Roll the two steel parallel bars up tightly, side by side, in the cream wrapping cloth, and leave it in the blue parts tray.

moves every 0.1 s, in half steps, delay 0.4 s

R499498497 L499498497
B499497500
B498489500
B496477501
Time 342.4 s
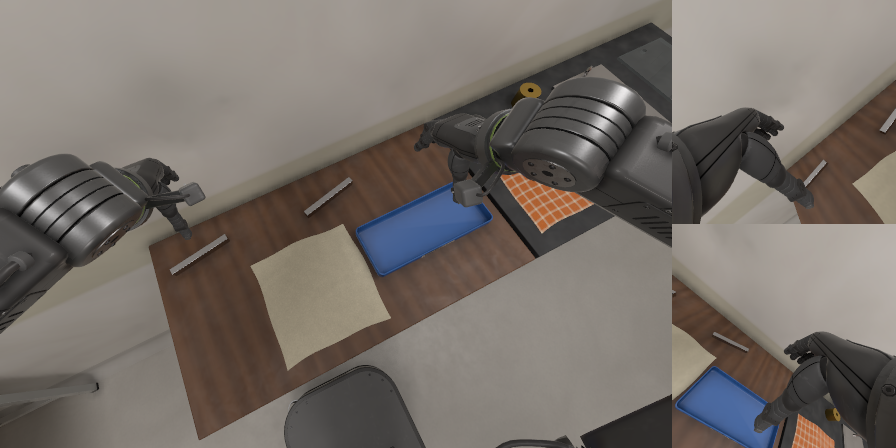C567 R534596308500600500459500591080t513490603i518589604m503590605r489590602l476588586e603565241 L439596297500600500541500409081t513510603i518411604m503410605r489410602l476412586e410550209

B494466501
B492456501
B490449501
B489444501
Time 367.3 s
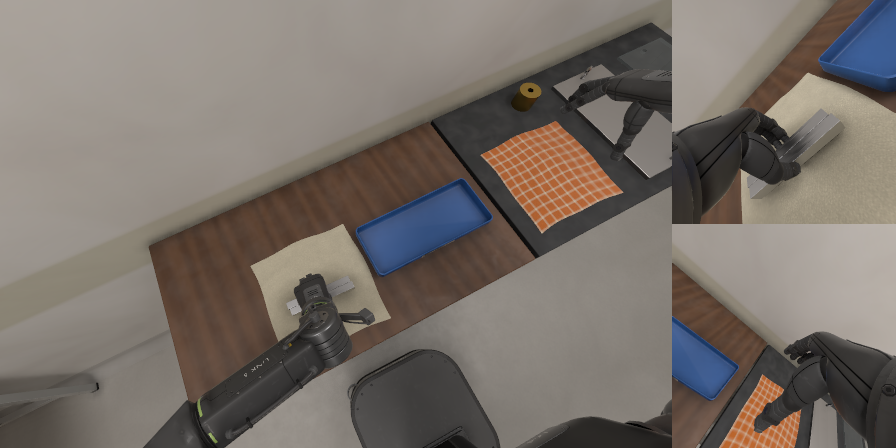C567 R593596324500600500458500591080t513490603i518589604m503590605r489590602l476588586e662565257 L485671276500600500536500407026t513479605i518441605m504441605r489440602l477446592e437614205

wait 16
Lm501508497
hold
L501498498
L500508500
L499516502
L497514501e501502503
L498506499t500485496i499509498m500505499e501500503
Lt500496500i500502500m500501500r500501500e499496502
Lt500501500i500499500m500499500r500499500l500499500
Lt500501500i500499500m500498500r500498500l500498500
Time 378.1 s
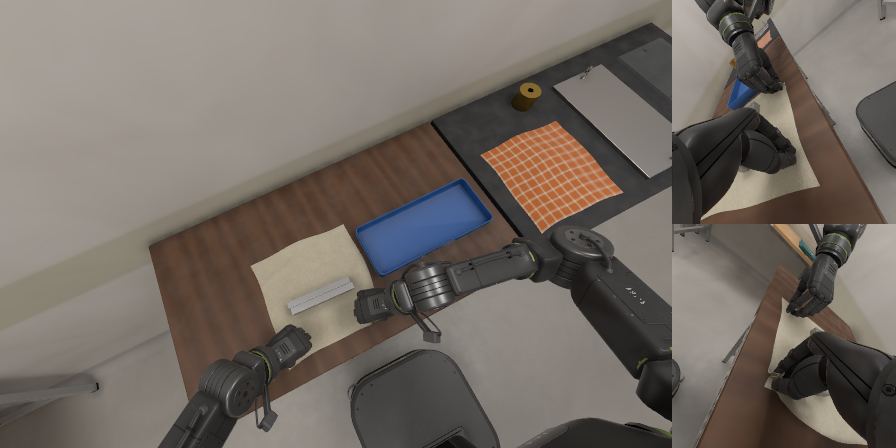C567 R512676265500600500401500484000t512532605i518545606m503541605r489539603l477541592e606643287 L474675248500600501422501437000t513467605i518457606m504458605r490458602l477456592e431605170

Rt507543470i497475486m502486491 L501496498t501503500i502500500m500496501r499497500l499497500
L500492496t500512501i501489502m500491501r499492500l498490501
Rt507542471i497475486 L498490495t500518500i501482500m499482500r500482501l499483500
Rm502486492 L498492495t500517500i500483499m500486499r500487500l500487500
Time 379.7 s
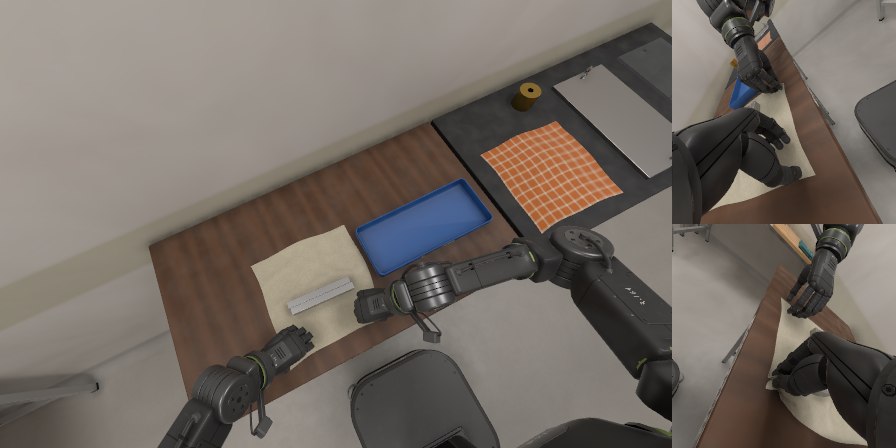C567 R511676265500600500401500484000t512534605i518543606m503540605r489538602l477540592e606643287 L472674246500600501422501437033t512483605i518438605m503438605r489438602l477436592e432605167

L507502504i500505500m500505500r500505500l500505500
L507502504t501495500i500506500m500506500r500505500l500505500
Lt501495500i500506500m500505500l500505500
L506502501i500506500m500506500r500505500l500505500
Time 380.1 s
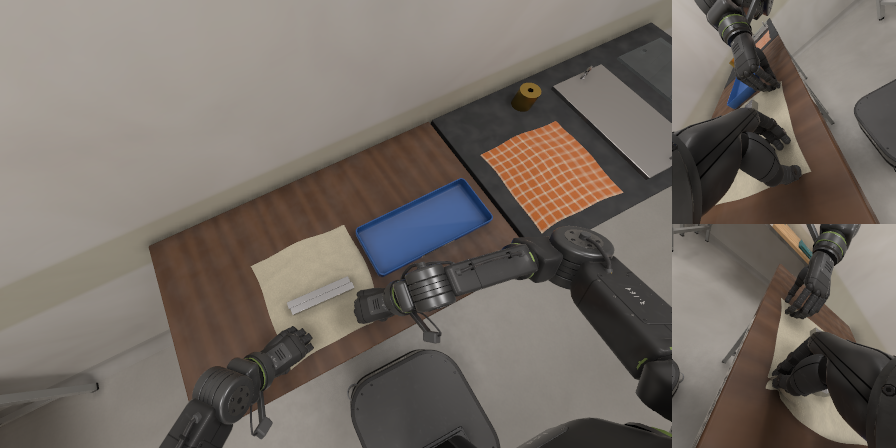C567 R511676265500600500401500484000t512534605i518543606m503540606r489538602l477540592e606643287 L472676246500600501423501437030t512482605i518440605m503440605r490440602l477438592e432605167

L508502502t500495500i500507500m500506500r500505500l500505500
L507504504t500495500i500507500m500506500r500505500l500505500
L507504504t500495500i500508500m500506500r500505500l500505500
L506504501t500495500i500508499m500506500r500505500l500505500
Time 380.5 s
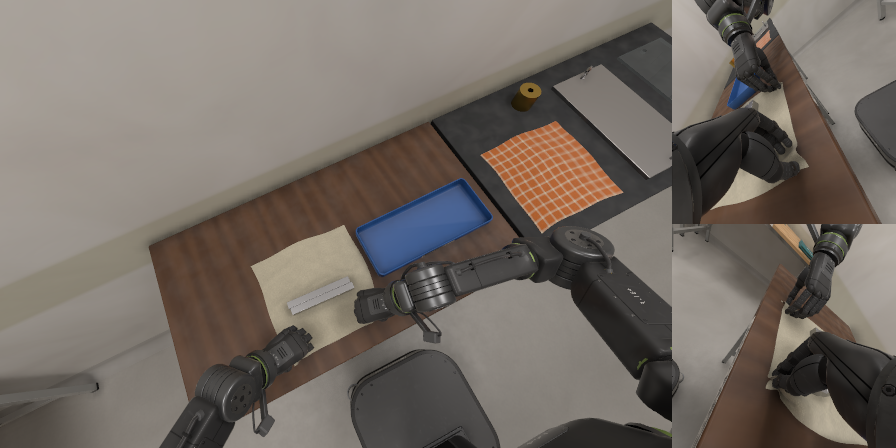C567 R511676265500600500401500484000t512534605i518543606m503540606r489538602l477540592e606643287 L473675247500600501423501437018t512477605i518445606m503447606r490446602l477445592e431605168

L506504501t500495500i500509498m500506500r500505500l500505500
L506504501t500495500i500508498m500506500r500505500l500505500
Lt500494499m500505499r500505500l500505500
Lt500493499r500505500l501505500
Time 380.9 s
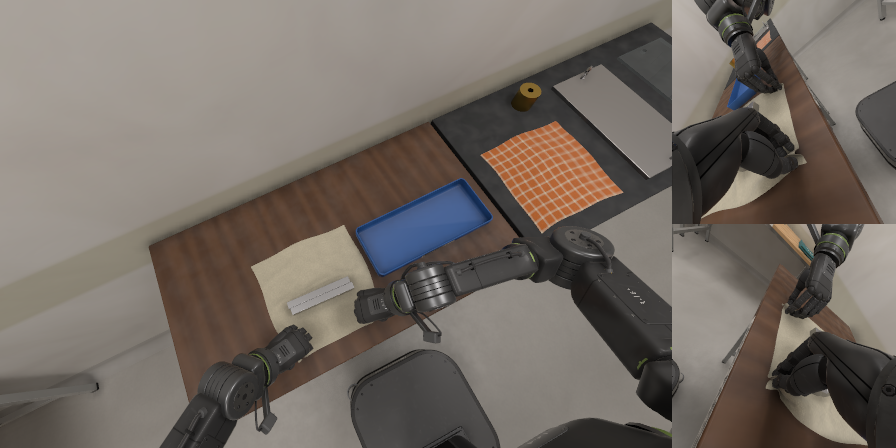C567 R512676265500600500401500484000t512534605i518543606m503540606r489538602l477540592e606643287 L474675248501600501423501437005t513471605i518452607m503454606r489452602l477451592e431605169

Lt502483493i498509496m501505497
Lt504468484i497517492m501509495
Lt507457471i496525486m502514492
hold
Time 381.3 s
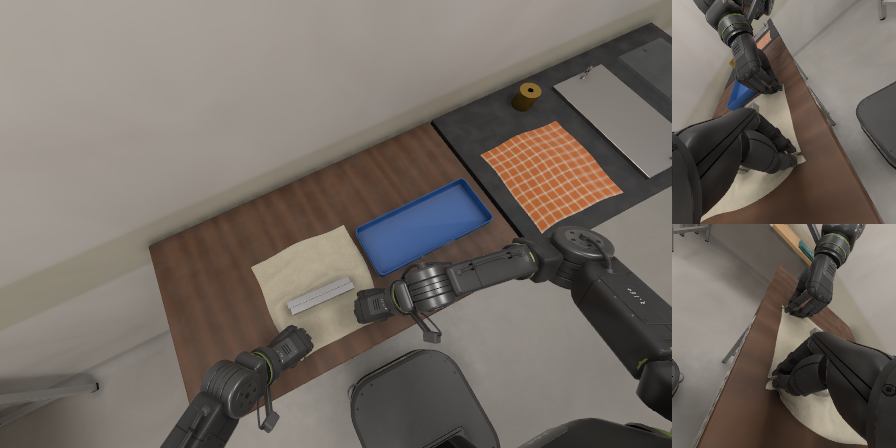C567 R511676265500600500401500484000t512534605i518543606m503540606r489538602l477540592e606643287 L475675248500600501423501437000t512469606i519458605m503460606r489458602l476457592e431606170

hold
hold
Li496525485
R502502501 L500500500
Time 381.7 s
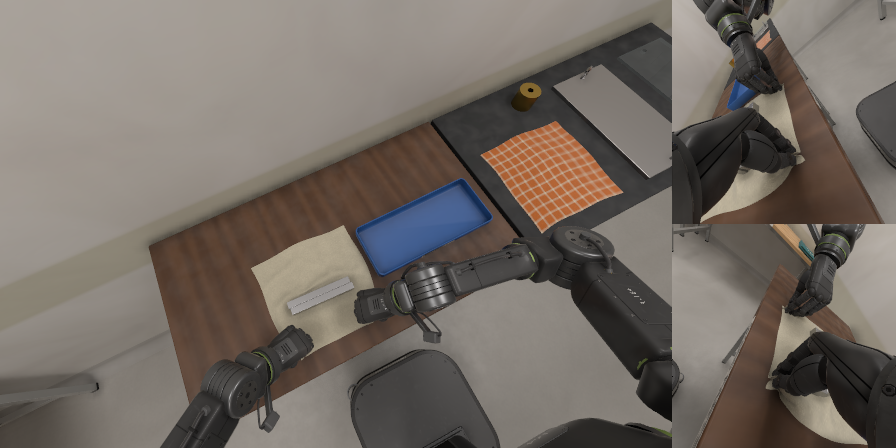C567 R511676265500600500401500484000t512534605i518543606m503540606r489538602l477540592e606643287 L475675248500600501423501437000t512468605i518458605m505460606r489461602l477460592e431606170

R500486509 L495486509e498490508
R496468521 L490468520
R491452529 L485452528
R490448533 L486446531
R488450536 L485450537
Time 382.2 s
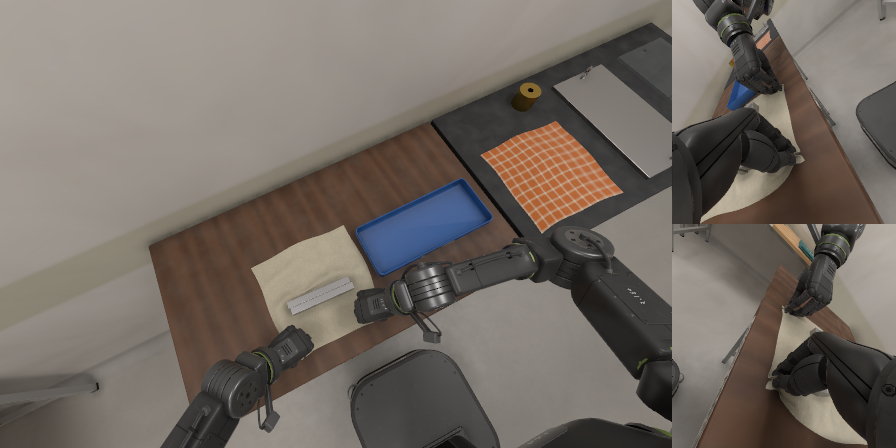C567 R511675265500600500401500484000t512534605i518543606m503540606r489538602l477540592e606643287 L475675248500600501422501437000t512467605i518458606m503461606r489461602l477460592e431606170

R484456544 L482456543
R481466549 L480466548
R479478552 L478476552
R479492554 L479490554
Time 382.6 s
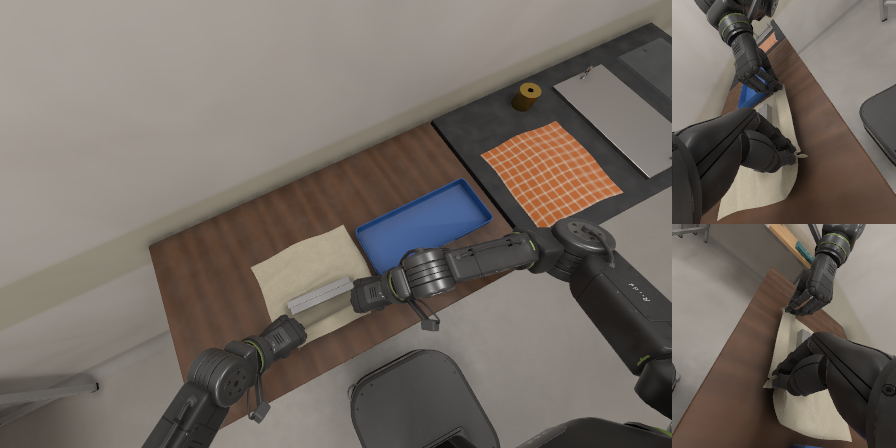C567 R510668270500600500401500484000t513535605i518543606m503540606r489538602l477540592e604639289 L472668253500600501422501437000t512466605i519457606m503461606r489461602l477460592e431603172

R479506554 L479504554
R481520549 L479520550e504502554
R484532544 L482532543e506510546
R486536536 L486536536e506510541
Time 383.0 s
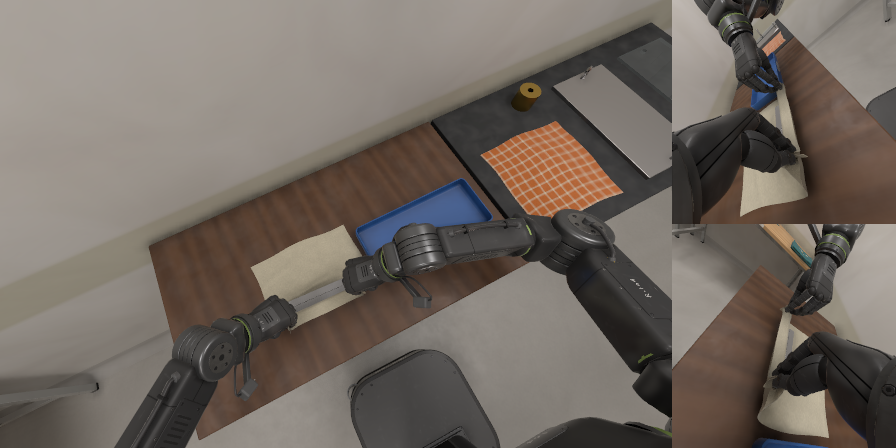C567 R506662279500600500401500484000t513535605i518543606m503540606r489538602l477540592e601634291 L468662262501600500422501437000t512466605i519457606m503461606r489461602l477460592e431602178

R490532528t507540472 L488532528i496526485
R497522519t505532480i498482490m501492494r500503501l499503500 L489520517t505467481i497519490m501507494r500497500l499497500
R505510512t502511494i499498498m500503498r499510501l498509501 L490508506t502488494i499504497m500495499r499490501l499493501
R510502507t500493499i500508499m500512500r500512501l499513501 L494500499t501506499i499490500m500488500r499487500l499484501
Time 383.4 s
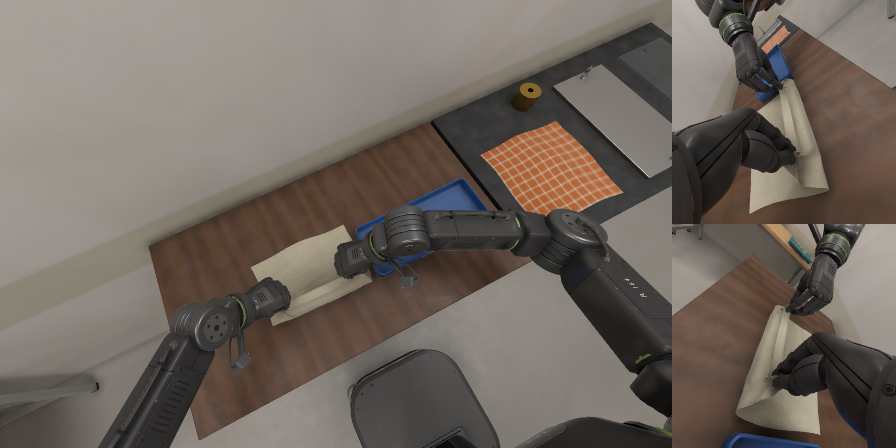C567 R502666288500600500401500484000t513535605i518543606m503540606r489538602l477540592e598634292 L464666271501600500422501437000t512466605i519457606m503461606r489461602l477460592e431603187

R511498506t500489500i500510499m500513500r500512500l500513500 L493498496t500511500i499488500m499487500r500491500l500485500
R511498506t500487501i500509499m501511500 L493498496t501513501i499490499m500489499r501493500l501492499
R511498506t500493501i500505500m501504500r500504499l501504499 L492498498t500507501i500496499m500496499r501496500l501497499
Li500501500
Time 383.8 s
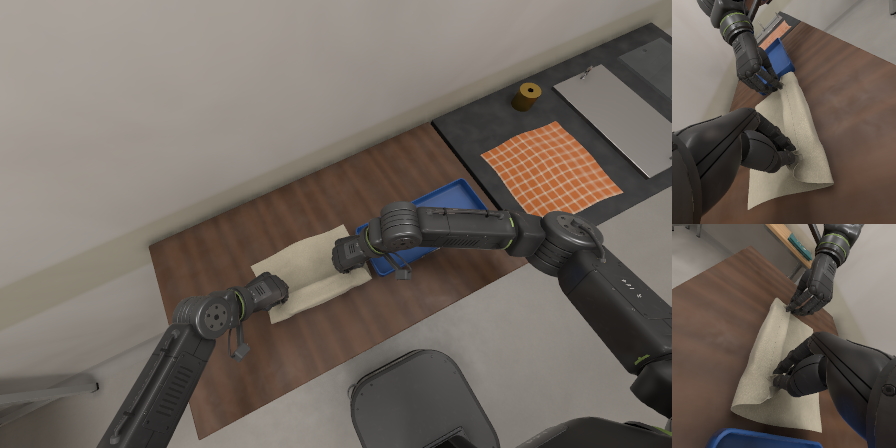C567 R501670291500600500401500484000t512536603i518546606m502543605r489544603l476545592e597635291 L462670274501600501422501437000t512465604i519455606m504456606r489456603l476456592e432604191

Ri500499500 L498498499t500499500
Rt500501500 Lt500499500
hold
Ri500500501
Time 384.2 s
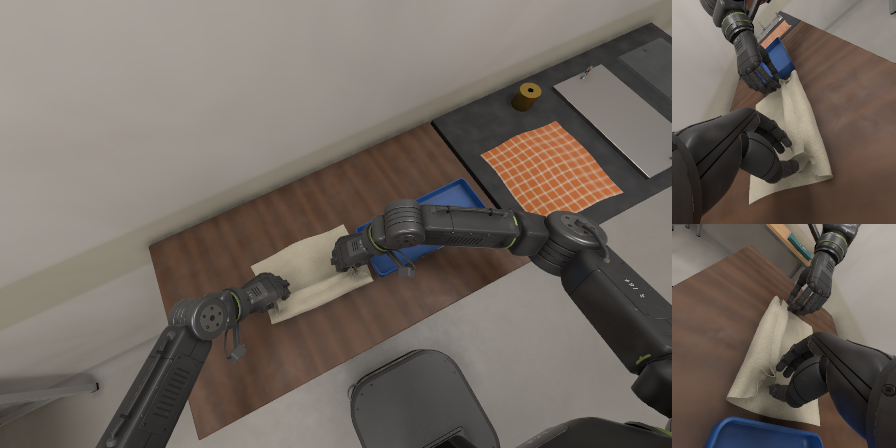C567 R502670293500600500401500484018t512524604i518555605m503554605r489553602l476556592e598635291 L460670273500600501422501437018t513476604i518445605m503445605r490447602l477444592e432604190

hold
hold
R504498497
hold
R505498498
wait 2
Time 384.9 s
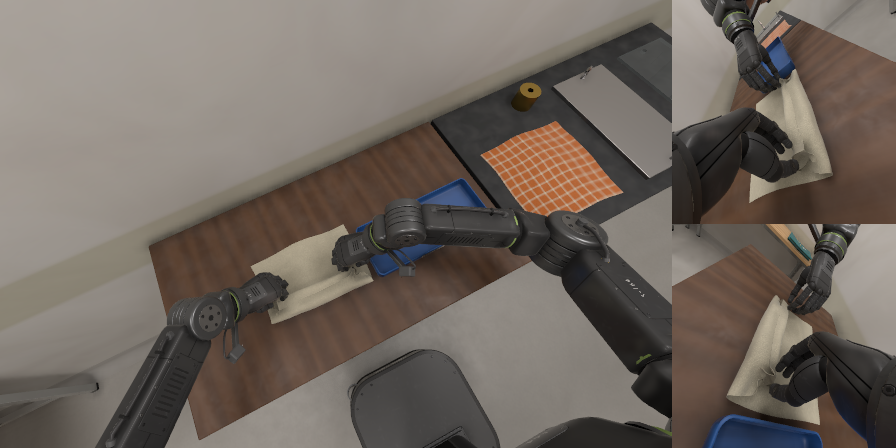C567 R503670293500600500401500484016t512525604i518554606m504554605r489554602l477556592e599635291 L460670273500600501422501437016t513475604i517447606m503446605r490446602l477444592e432605190

hold
R499496515t500497500i500502499m500502500r500503500l500502500 L493496510t500503500i500497500m500498501r500497500l500498500
R495492531t500492500i500508499m500508500r500508500l500508500 L484494526t500508500i500492500m500492501r500492500l500492500
R487494547 L475494543
R479498557i500505500 L473498556m500495500
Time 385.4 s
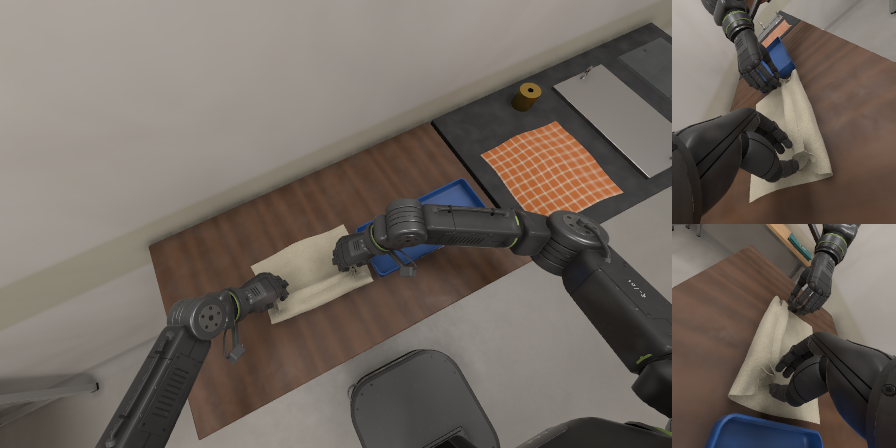C567 R503670292500600500401500484016t512525604i518554606m504554605r489554602l477556592e599635291 L460670273500600501422501437016t513475604i517447606m503446605r490446602l477444592e432605190

R472502567 L472502567
R468506574 L471506573
R466508575 L471506577
R468508571 L473508574e535514584
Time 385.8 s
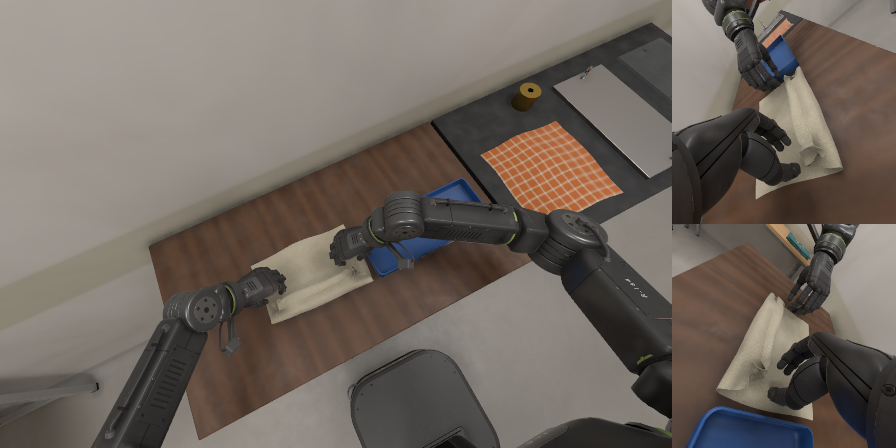C567 R502669297500600500401500484028t512519604i518560605m504560605r489560602l477562592e597634291 L457669277501600501422501437029t513481604i518440606m503440606r490440602l477438592e432605193

R479504550 L483506550
L492500525
hold
hold
